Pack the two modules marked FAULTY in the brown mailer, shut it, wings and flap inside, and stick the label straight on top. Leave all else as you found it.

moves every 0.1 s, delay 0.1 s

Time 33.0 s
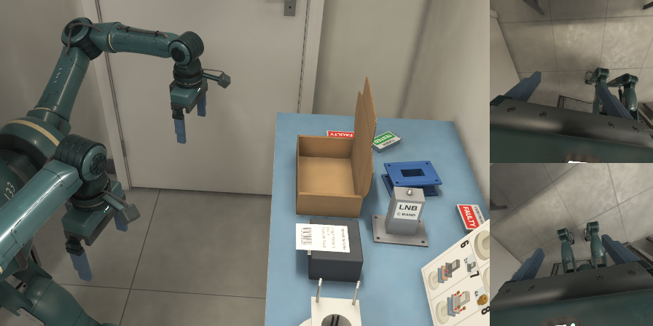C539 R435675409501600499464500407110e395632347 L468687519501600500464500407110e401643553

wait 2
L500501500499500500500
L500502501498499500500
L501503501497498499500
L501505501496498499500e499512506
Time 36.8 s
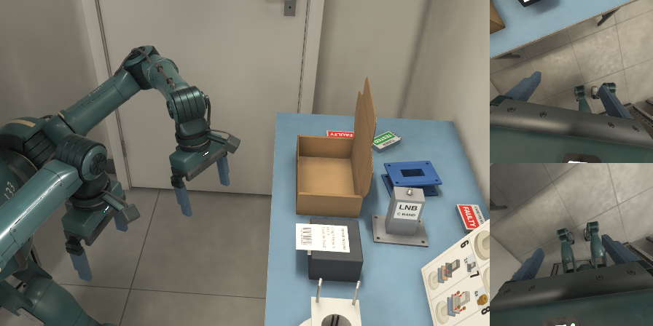C539 R435675409500600499464500407110e395631347 L479685453515598486436499423110e442648528

L500499500500500499500
L500499500500500499500
hold
hold
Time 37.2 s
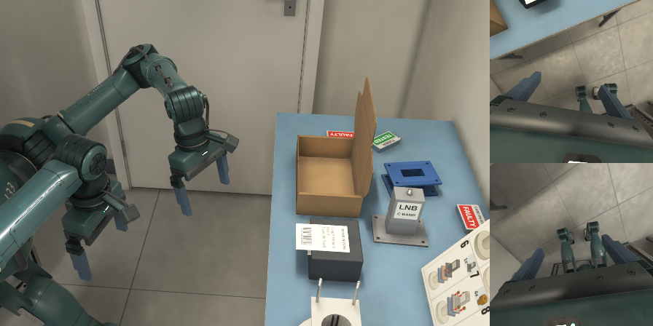C539 R435675409501600499464500407110e395631347 L479684453516598487437500423110e441648528

hold
B502501502
B508504507
B516508515
B524512523
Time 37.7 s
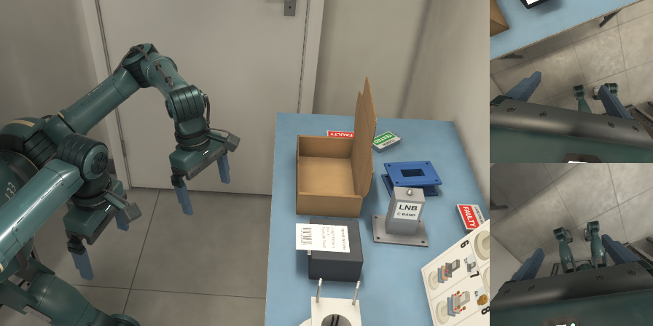C539 R436675410501600499465500406110e397631348 L480684454517598487437500422110e442648529

B531517530
B538520536
B544524542
B548527547
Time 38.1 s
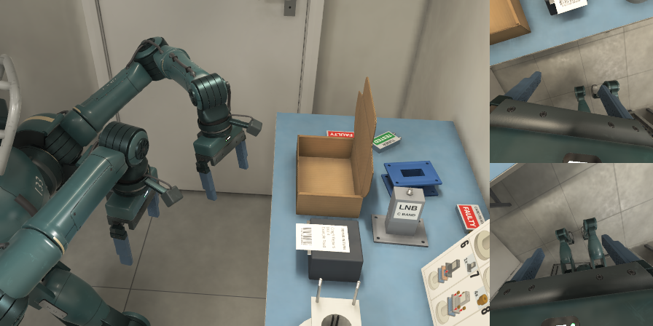C539 R456675421501600500474500403110e428631357 L495684469518598489446500416110e451648542

B552529551
B556531555
B559533557
B560534559
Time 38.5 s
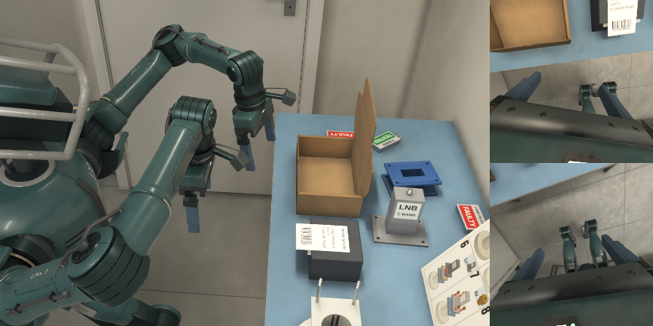C539 R480675439501600500488500401110e457631369 L512684492519598491458500409110e457648556

B561535560
B560534559
B559533557
B556532555
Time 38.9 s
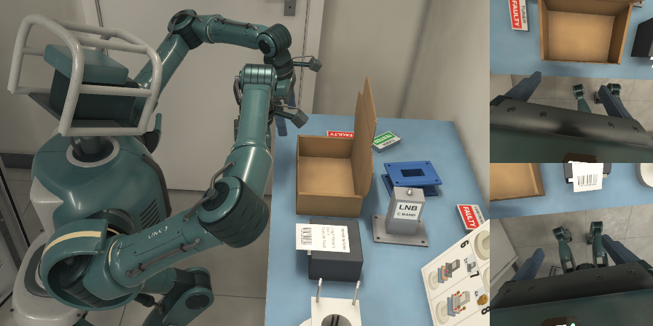C539 R508675468501600500506500400110e497631395 L530684526520598495475500403110e464648579

B553530552
B549527548
B544524543
B538521537
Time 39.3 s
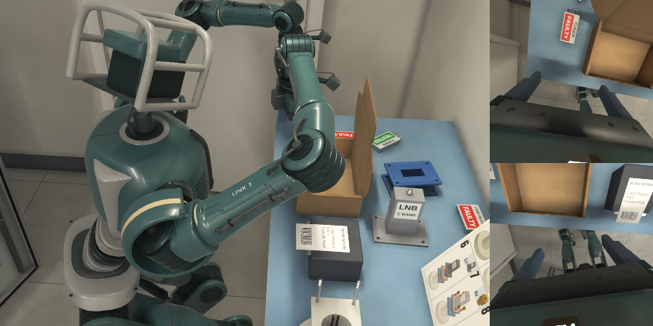C539 R527675497501600500522500402110e528631423 L540684558521598498490500400110e467648599

B532517531
B525513524
B517509517
B509504509
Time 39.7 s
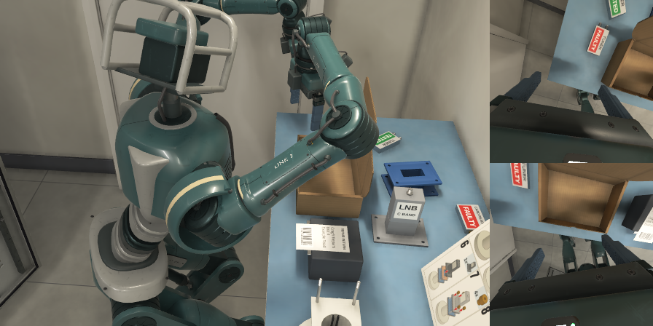C539 R537675516501600500531499405110e545631443 L544684578521598500500500400110e466648612

hold
hold
hold
hold
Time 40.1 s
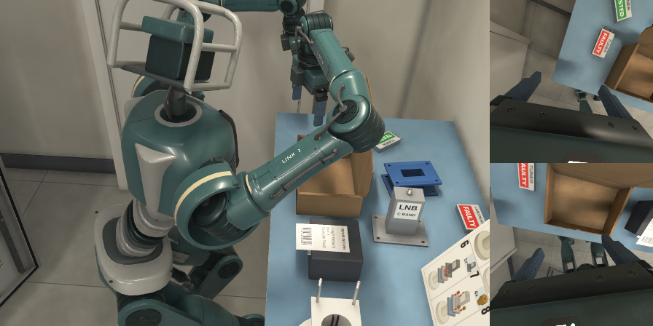C539 R538675519501600500533500405110e548631446 L544684581521598500502500400110e466648614

hold
hold
R504499492500501500500 L505505495500501499462
R509497481500502499500 L511511489500502498500
R516495466500503499500 L520519481500503498500
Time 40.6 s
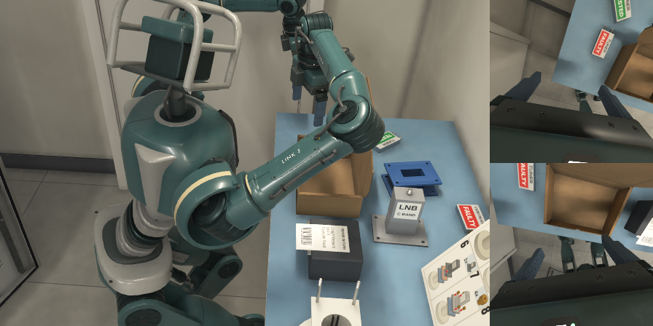C539 R539675518501600500532500405110e548631445 L545685580522598500501500400108e467648614

R521492454500503498500 L526525474500504497500
R525491447500504498500e500505448 L531530469500505496500
R526491444500505498500e496507446 L532532469500505495500
R526491444500505498500e494510448 L530533473500504495500
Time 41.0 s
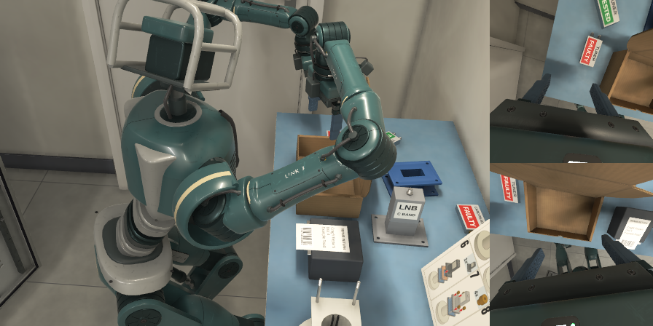C539 R548671496504600500526499403110e548634420 L557697568526596498494500400072e481649610

R527492444500504498500e492513451 L526532478500504496500
R527491443500504498500e485509453 L518526486
R527491444500505498500e481506457 L511519494
R528494451500505498500e481504465 L504509498
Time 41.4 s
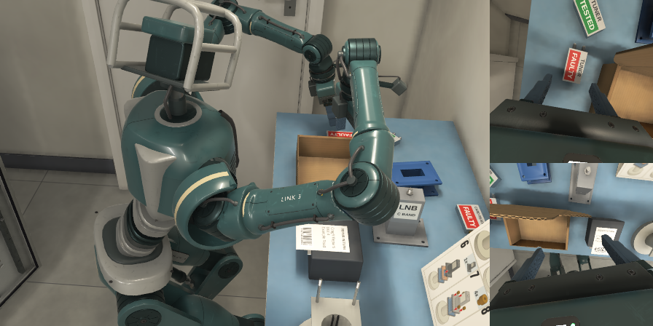C539 R558668475506600501521500402110e544638404 L566709560530595497490500401072e488652607

R533500461500505498500e488507476 L501503500
R540510479499505498500e500509492
R546520497499505498500e510508506
R550527510500505498500e516506516
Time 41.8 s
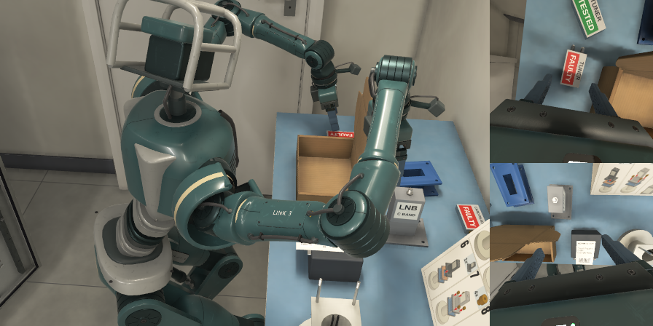C539 R572668458509600501513500401110e540641394 L567711559530595497489500401072e490653606

R552530516500505497500
R553531519500505497500
R553531520500505497500
R553532520501504497500
